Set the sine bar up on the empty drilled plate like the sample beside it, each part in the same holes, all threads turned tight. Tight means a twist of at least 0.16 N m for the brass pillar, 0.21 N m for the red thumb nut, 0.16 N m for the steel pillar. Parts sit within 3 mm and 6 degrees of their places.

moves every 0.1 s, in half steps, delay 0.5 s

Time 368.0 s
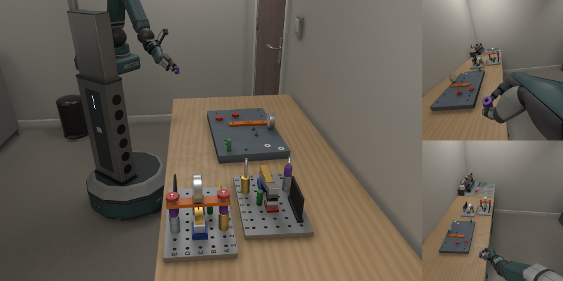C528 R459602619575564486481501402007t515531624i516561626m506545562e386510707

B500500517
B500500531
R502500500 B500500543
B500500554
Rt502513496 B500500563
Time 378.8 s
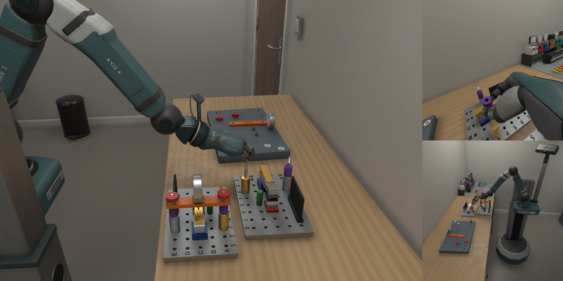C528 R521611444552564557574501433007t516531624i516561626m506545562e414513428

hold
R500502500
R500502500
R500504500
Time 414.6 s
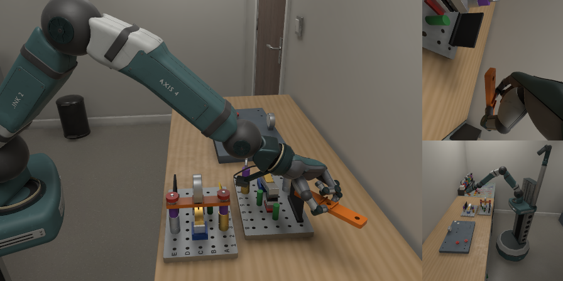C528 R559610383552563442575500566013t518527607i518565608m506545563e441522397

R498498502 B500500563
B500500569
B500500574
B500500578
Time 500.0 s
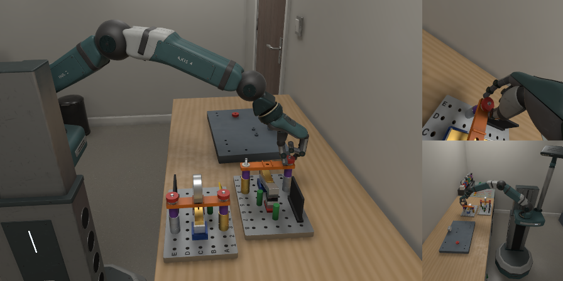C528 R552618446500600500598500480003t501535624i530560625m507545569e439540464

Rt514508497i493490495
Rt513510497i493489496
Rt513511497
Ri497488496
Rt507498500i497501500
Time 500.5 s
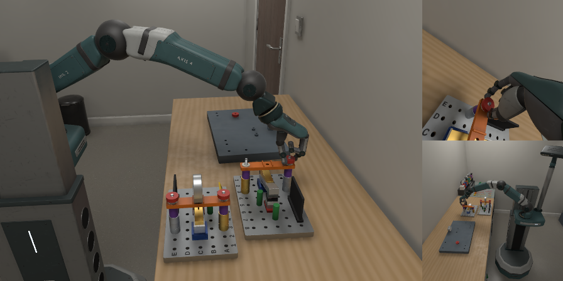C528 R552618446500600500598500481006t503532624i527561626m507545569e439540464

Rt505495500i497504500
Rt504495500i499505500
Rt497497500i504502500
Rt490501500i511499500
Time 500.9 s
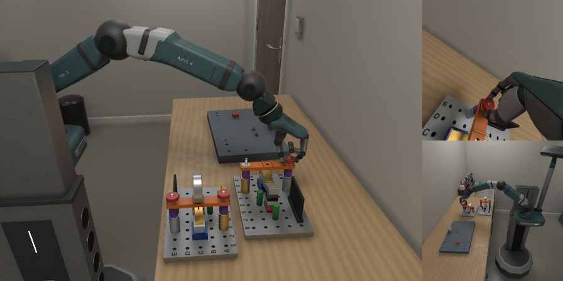C528 R552618446500600500598500481011t509529624i518565625m507545570e439540464

Rt485505500i515494500
Rt486508500i512492500
Rt494509500i505492499
Rt504511500i497490498
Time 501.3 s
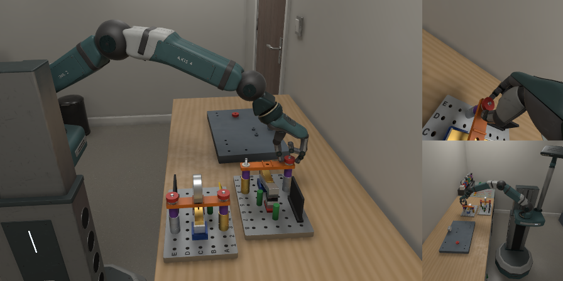C528 R552618446500600500598500481018t515524624i515569625m507545570e439540464

Rt510513499i493487496
Rt511508500i492488497
Rt510506499
Ri494489496
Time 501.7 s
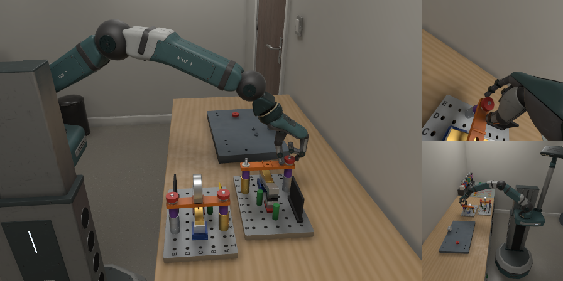C528 R552618446500600500598500480013t500527624i531564626m507545570e439540464

Rt510506499i494489496
hold
Rt511507499i494489496
Rt511507498
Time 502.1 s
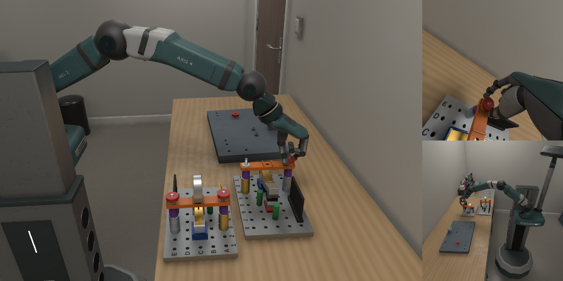C528 R552618446500600500598500480003t502535624i530561626m507545570e439540464

Rt512507498i495489495
hold
Rt504495501i498501500
Rt503493501i500503500
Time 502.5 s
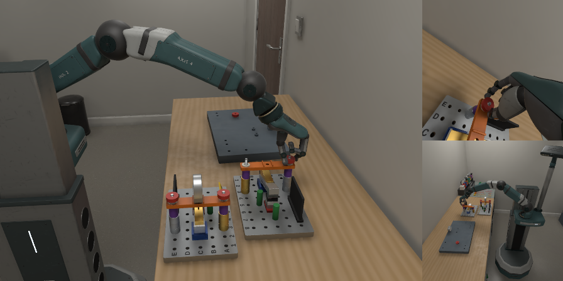C528 R552618446500600500598500480004t503534624i527562626m507545570e439540464

Rt502492501i501505500
Rt500495500i502502499
Rt496499500i505499500
Rt493503500i506496500
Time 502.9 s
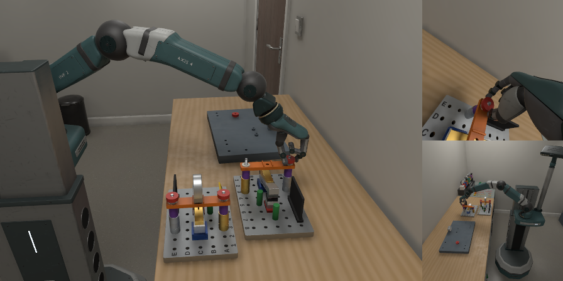C528 R552618445500600500598500480005t504533623i524563625m507545570e439540464

Rt493505500i507495500
Rt496506500i503495499
Rt503508500i498492499
Rt508512499i493488497
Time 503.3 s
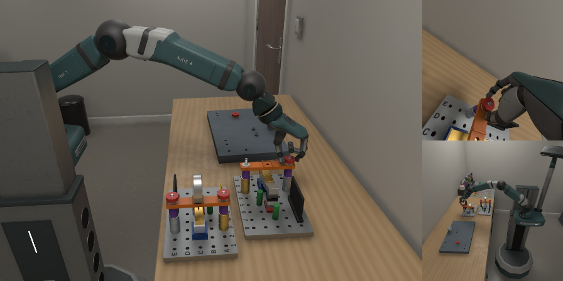C528 R552618446500600500598500481015t505526624i525567625m507545570e439540464

Rt511512499i492486497
Rt510506500i493489497
hold
Ri494490496
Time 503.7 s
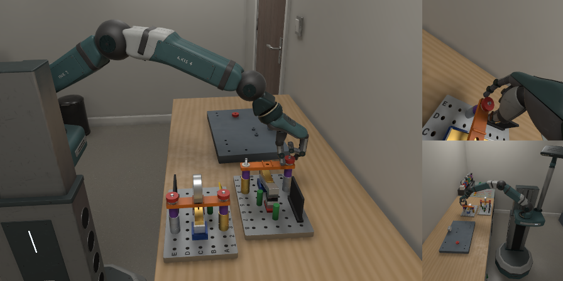C528 R552618446500600500598500480009t498529624i532562625m507545570e439540464

Rt510507499
Rt511507499
hold
Ri494490496
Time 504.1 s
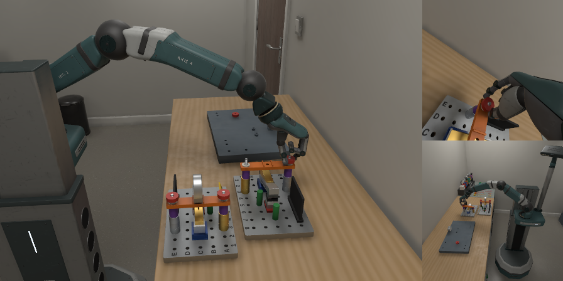C528 R552618446500600500598500480003t501535624i530560626m507545570e439540464

Rt511507499
hold
Rt507506499i498490497
Rt502499500i501497498
Rt499493500i503503499
R497498503i501504500
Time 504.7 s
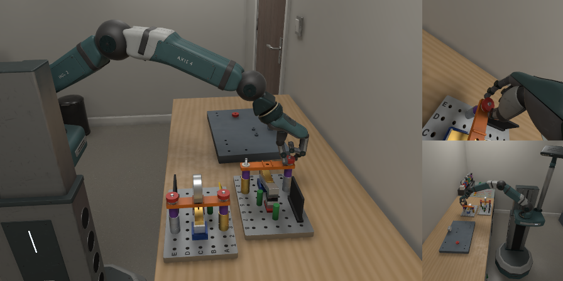C528 R552618446500600500598500481004t502534624i528562626m507545570e439540464

R497498500t504492501i497504500
Rt509494501i492504500
Rt512495500i489503500
Rt499500500i501500500
Rt500501500i499501500m500499502
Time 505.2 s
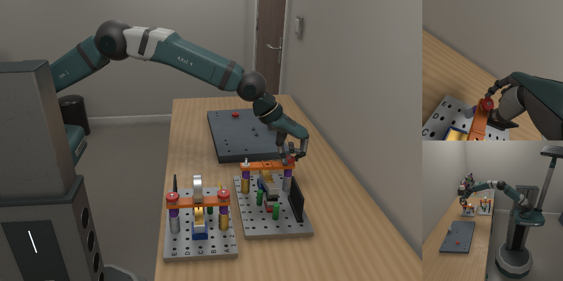C528 R552618446500600500598500480007t503532623i528564625m507545570e439540464

Rt504500500i497502500m499499504
Ri494502500
R500500500503504500500t504499500
R500500500509514498500i498500500m500500501
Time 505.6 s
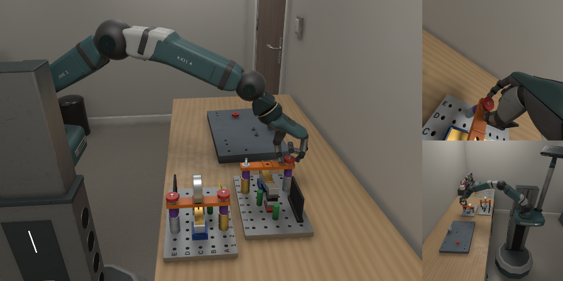C528 R551618446500600500598500480018t511523624i520569625m507545570e439540464

R500498500517522495500
R500498500519526494500
R499498499516522494500
R499500499510512496500
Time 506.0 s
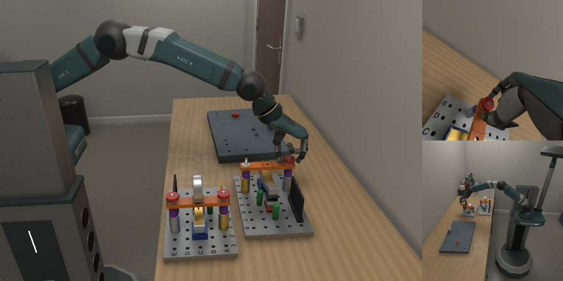C528 R551618446500600500598500480019t514523624i517570625m506544573e439540464

hold
R500500500500500500500
R500500500
hold
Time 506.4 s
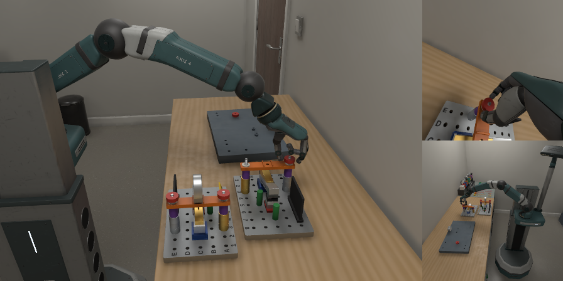C528 R552618446503599510594500467019t515523624i516571625m506544574e439539464

hold
Rt500505500i499496500
hold
Rt500505500i500495500
Rt500499500i500495500
Rt500501500i500499500
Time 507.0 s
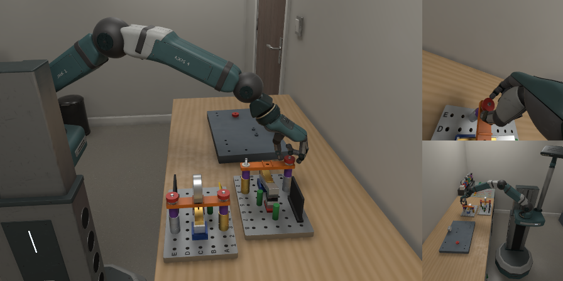C528 R552618446506599513592500462019t515523624i515571625m506544574e438539463

Rt501507499i501495499m500500499
Rt501512497i501491497m500500497
Rt501514497i501489497
Ri502489497m500500497
Rm500500497
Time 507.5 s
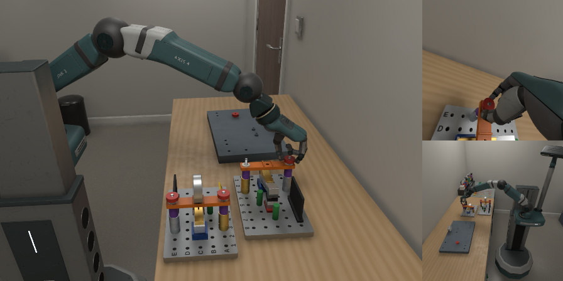C528 R552618446506599513592500462016t515524625i515567626m506544574e438539463

Rm500500497
Rt501511497i501491497m500500497
Rt501512497i501490497m500500497
Rt501511497i501491498m500500497
Rt501507498i501495499m500500497
Rt500505499i500496500m500501498
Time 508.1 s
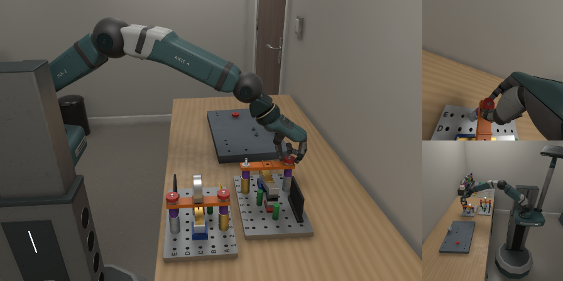C528 R552618446506599513592500462013t515526625i516566625m506544569e438539463

Rt500506499i500495499
hold
Rm500500501
Ri501495499
hold
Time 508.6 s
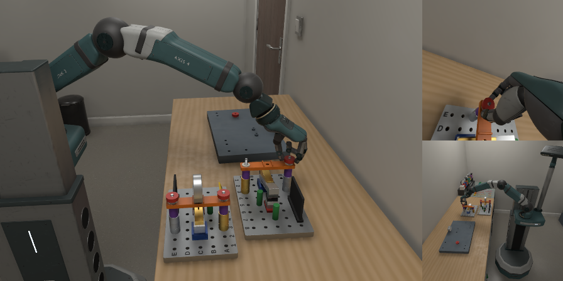C528 R552618446506599513592500462014t515526624i515566625m506544565e438539463

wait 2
Ri501496499
Rm500500501
R501500501
Rt501506499
Rt501507499
R501500501t501508498i501494498
Rt501509498i501493498m500500499
Rt501513497i502488497m500500501
Rt500502499i500498499m500500502
Rt500495500i500505500m500500503
Rt496496500i503505500m500500503
Rt490499500i509502500
Rt485504500i515496500m500500502
Rt485508500i515492500m500500502
Rt492509500i508492500
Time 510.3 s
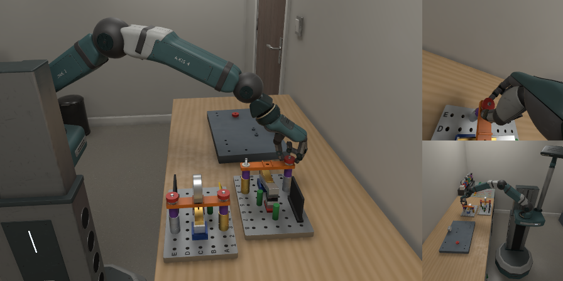C528 R552618446506599513592500462014t515526624i516566625m506544566e438539463

Rt501511500i499490499
Rt509513499i493488497m500500501
Rt510512499i492488497
Rt511507500i494492498m500500501
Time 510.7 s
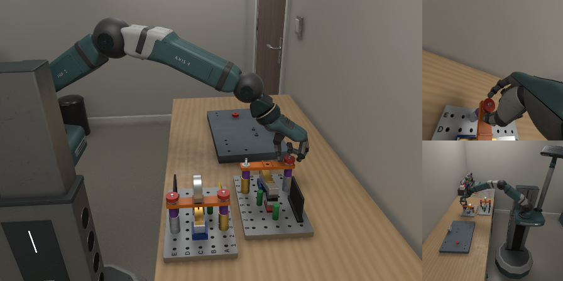C528 R552618446506599513592500462018t505523625i525569625m506544569e438539464

Rt512507499
Rt513507499i494492497m500500501
Rt514508498i493492496
Rt513509498i492492496
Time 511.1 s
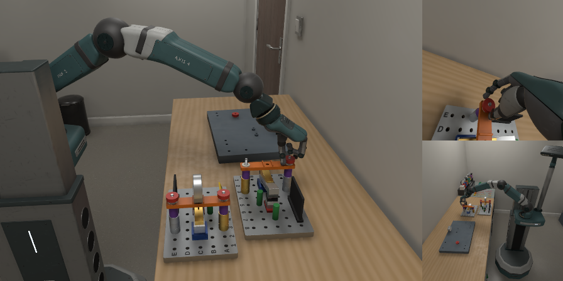C528 R552618446506599513592500462003t499533625i531559625m506544571e438539464

Rt514510497i493492496
Rt514510497i493491496
Rt514511497i495490497
Rt513512497i497490497
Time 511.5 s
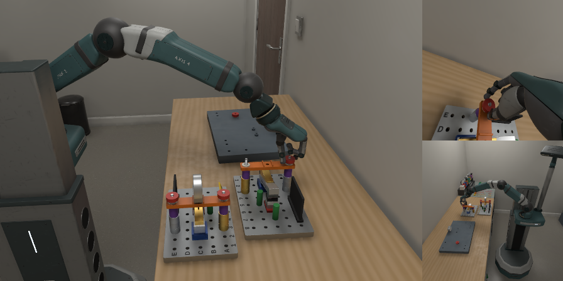C528 R552618446506599513592500462006t502531625i528560626m506544572e438539464

Rt509497500i498504500
Rt508494500i498507500
Rt504495500i499506500
Rt495498500i506503500
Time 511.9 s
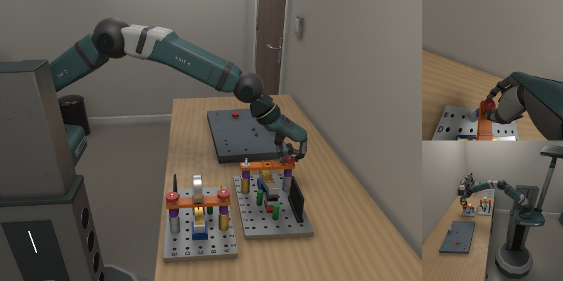C528 R552618446506599513593500462010t506528624i520563625m506544572e438539464

Rt486502500i513498500
Rt482507500i516493500
Rt487509500i512491500
Rt497510500i504491499
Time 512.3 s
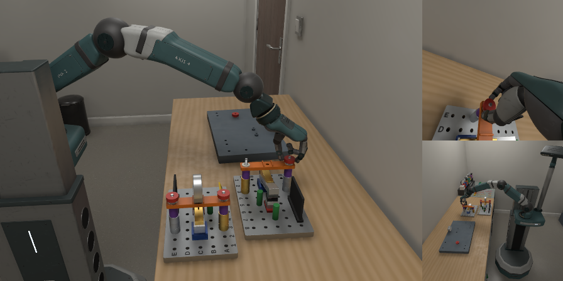C528 R552618447506599513593500462017t515524624i515567625m506544572e438539464

Rt506512500i496489498
Rt510513499i492487496
Rt511508500i494491498
Rt511507500i494492498
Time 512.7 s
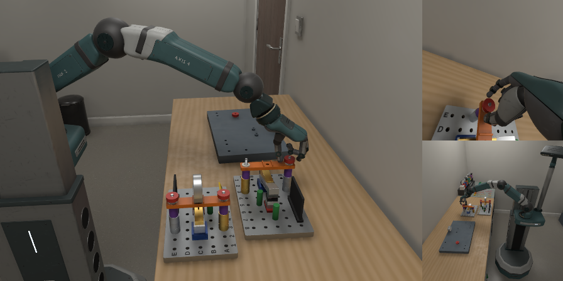C528 R552618446506599513592500462017t503524625i528568625m506544572e438539464

Rt512506499i494493497
Rt513507499i493493496
Rt514507498i493493496
Rt516508498i493493496
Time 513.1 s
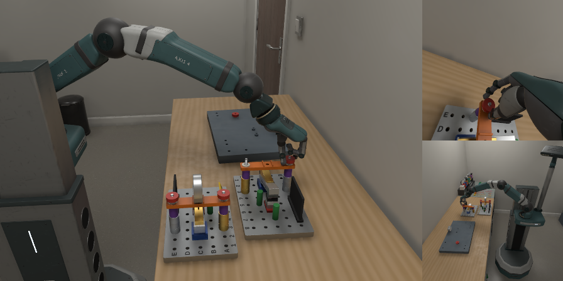C528 R552618446506599513592500462002t499534625i530558625m506544572e438539464

Rt517509498i494492497
Rt516509498i495491497
Rt516510498i496491497
R499498501t508497500i496504500
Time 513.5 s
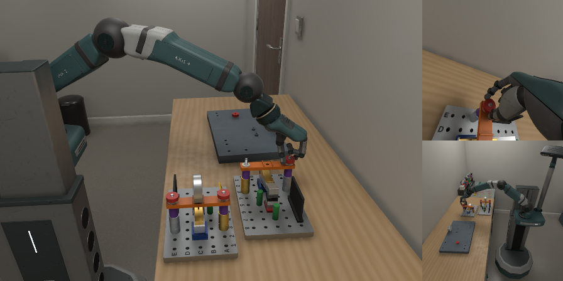C528 R552618446506599513593500462006t500532624i526560625m506544572e438539464

R500500497t506494500i498506500
Rt504494500i499506500
Rt498497500i504503500
Rt490501500i510499500
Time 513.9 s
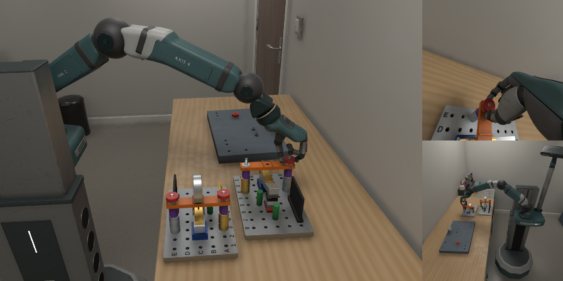C528 R552618446506599513593500462011t507528624i519564625m506544572e438539464

Rt485506500i514495500
Rt486508500i513492500
Rt494509500i506492499
Rt503511500i498490498
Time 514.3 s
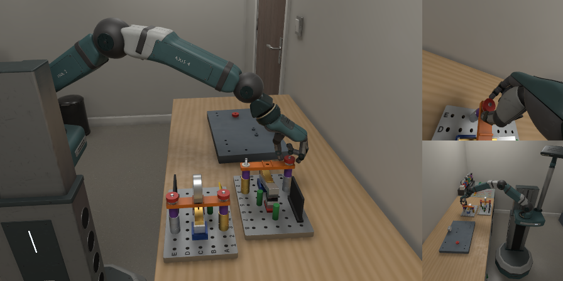C528 R552618446506599513593500462020t513522624i516570625m506544572e438539464

Rt510513499i493487497
Rt512508500i494490498
Ri495492498
Ri495493497
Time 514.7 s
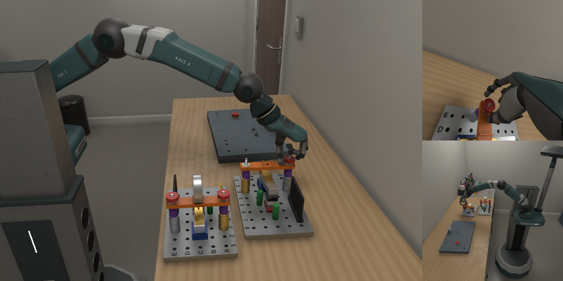C528 R552618446506599513592500462012t497527624i532564625m506544572e438539464

Rt511507500i494493497
Rt512507499
Rt513507499i494493497
hold
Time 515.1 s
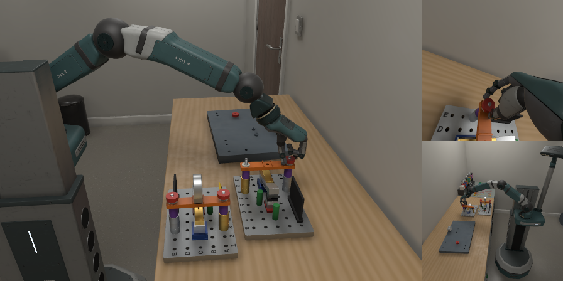C528 R552618446506599513592500462003t500533624i530558625m506544572e438539463

Rt514507499i495493497
Ri496492497
R499498501t511509499i497491497
Rt508504500i498495498
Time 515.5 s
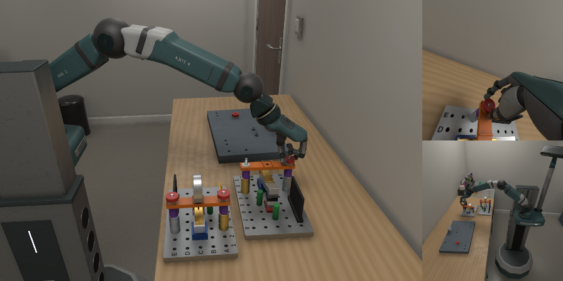C528 R552618446506599513593500462004t499533624i528559625m506544572e438539464

Rt505496501i501503500
Rt503492501i502507500
Rt505492501i501507500
Rt506494501i497506500
Rt508496500i493504500
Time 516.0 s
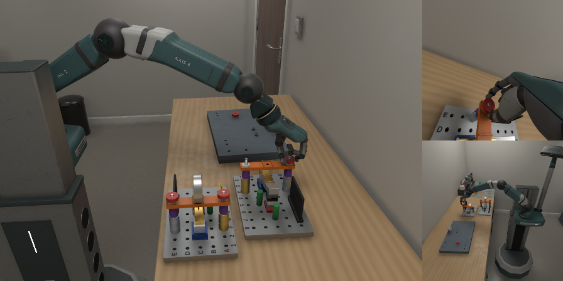C528 R552618446506599513593500462006t501532623i524561625m506544572e439539463

Rt509498500i492502500
Rt499500500i501500500
Rt501500500i498501500m500500501
Rt503500500i497501500m500499502
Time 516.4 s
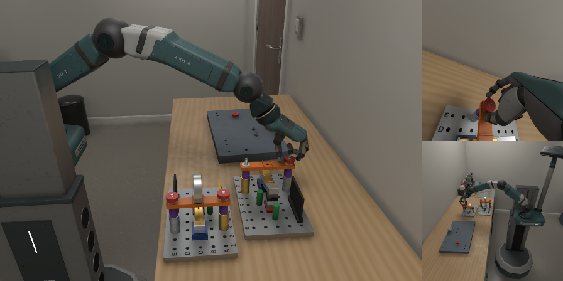C528 R552618446506599513593500462017t505524624i525568625m506544572e438539464

hold
R500500500496494501500
R500498503490484504500i499500500
R500498503484478506500
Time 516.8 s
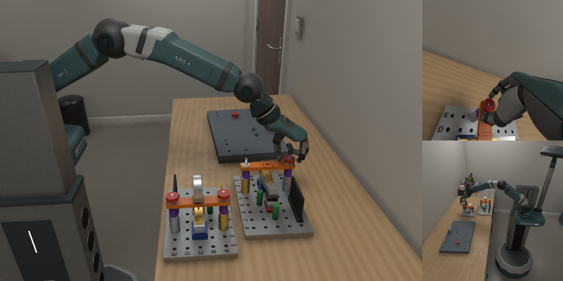C528 R552618446506599513592500462021t511522625i520571625m506544572e438539464

R500498503483474505500
R500500503483474505500
R500500503481474503500
R500500503481474503500
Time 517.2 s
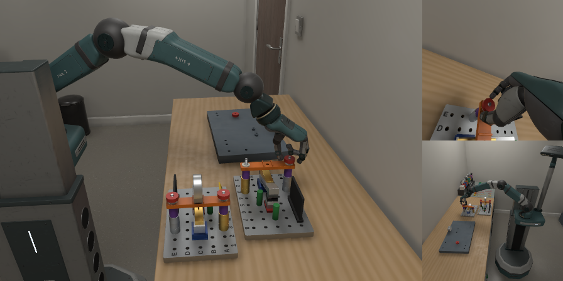C528 R552618446505599511594500465021t515522624i516572625m506543574e438539464

R498500504483476502500
R500500503487482501500
hold
R500498500
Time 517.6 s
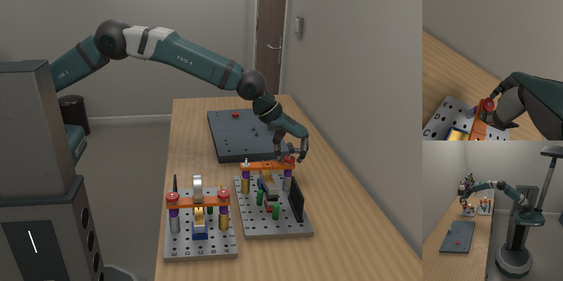C528 R552618446500600499598500482021t515522624i515572625m506543574e439540464

R500498500500500500500
hold
R500500500
Rt500502500
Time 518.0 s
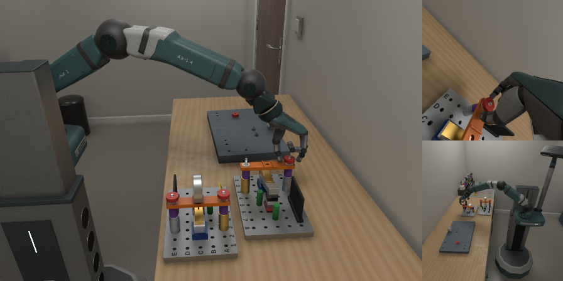C528 R552618446500599488600500498021t515522624i515572625m506543574e439540465

Rt500505500i500496500
Rt500505500
Rt500505500i500496500
Rt500505500i500496500
Rt500499500i500496500
Rt500499500i500496500
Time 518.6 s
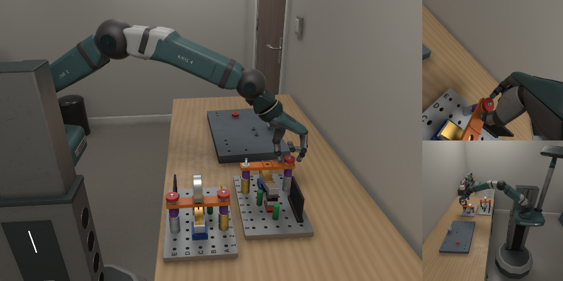C528 R552618446500599488600500498020t515523624i515572625m506543574e439540465

R500500500t500505499i500498500
Rt501511497i501494498m500500498
Rt501515496i501490497m500500497
Rt501513497m500500497
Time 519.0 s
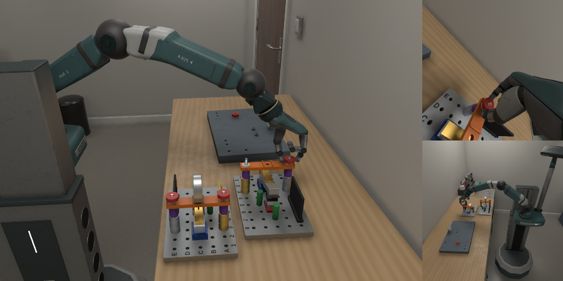C528 R552618446500599488600500498013t515527625i515567625m506543574e439540465

Ri501489497m500500497
Rm500500497
Rm500500497
hold
Rm500500497
hold
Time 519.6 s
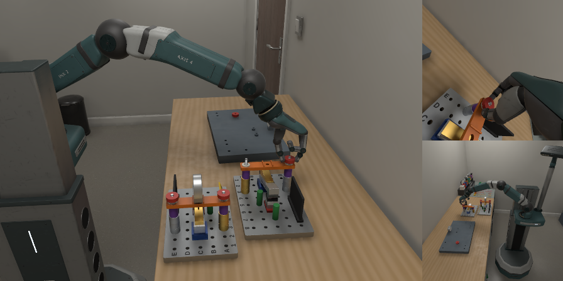C528 R551618446500599488600500498011t515528624i515566625m506543572e439540465

Rm500500497
hold
Rm500501498
hold
hold
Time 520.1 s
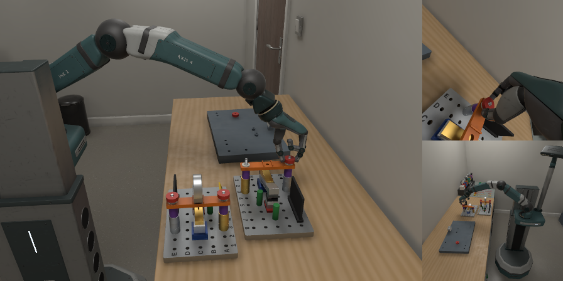C528 R552618446500599488600500498011t515528624i515566625m507543567e439540465

hold
Rt501511497m500500501
Rt500499500i500501500m500500502
Rt499495500i500505500m500500503
Rt495496500i504504500m500500503
Rt489500500i511500500
Rt485505500i515495500m500500502
Rt487508500i513493500
Rt495509500i505492500m500500502
